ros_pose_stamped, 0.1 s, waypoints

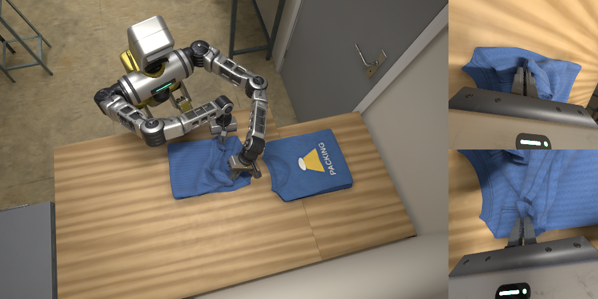R 406 102 45, 26 -19 -95, -37 -93 8, 6. L 568 41 44, 7 -52 -85, -38 -80 46, 3. Base. Camera 819 -211 1223, -29 23 -93, 57 82 3
right_pose: {position: {x: 0.4060, y: 0.1024, z: 0.0454}, orientation: {x: 0.970, y: -0.179, z: 0.147, w: 0.070}}
right_gripper: {position: 0.0056}
left_pose: {position: {x: 0.5676, y: 0.0412, z: 0.0443}, orientation: {x: 0.946, y: -0.176, z: 0.085, w: 0.258}}
left_gripper: {position: 0.0030}
base: {forward: 0.0000, left: 0.0000, turn_left: 0.000}

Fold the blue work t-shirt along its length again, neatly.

right_pose: {position: {x: 0.4066, y: 0.1042, z: 0.0427}, orientation: {x: 0.970, y: -0.179, z: 0.150, w: 0.067}}
right_gripper: {position: 0.0031}
left_pose: {position: {x: 0.5683, y: 0.0434, z: 0.0418}, orientation: {x: 0.946, y: -0.176, z: 0.085, w: 0.259}}
left_gripper: {position: 0.0034}
